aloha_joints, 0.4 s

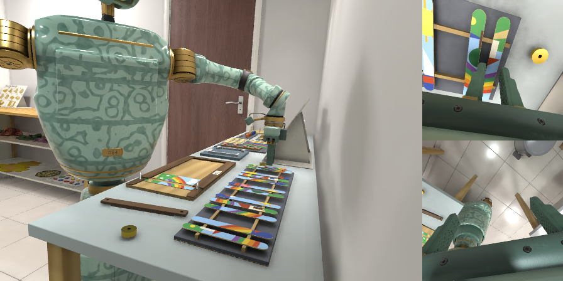R joints 124 52 -93 81 -130 138 158, 529 -355 324, 0 0 -100, 0 -100 0, 110. L joints 115 102 -122 120 106 -91 87, 318 485 42, -1 0 -100, -65 76 0, 22. Torso joints 273. Base. Camera 946 -106 240, -86 48 -16, 48 87 5
[2.004, 1.784, -2.132, 2.088, 1.843, -1.591, 1.523, 0.20, 2.170, 0.910, -1.622, 1.421, -2.271, 2.413, 2.761, 1.00, 0.273, 0.000, 0.000, 0.000]

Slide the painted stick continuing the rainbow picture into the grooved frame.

[1.986, 1.765, -2.166, 2.070, 1.795, -1.523, 1.503, 0.20, 2.170, 0.910, -1.622, 1.420, -2.271, 2.413, 2.761, 1.00, 0.273, 0.000, 0.000, 0.000]
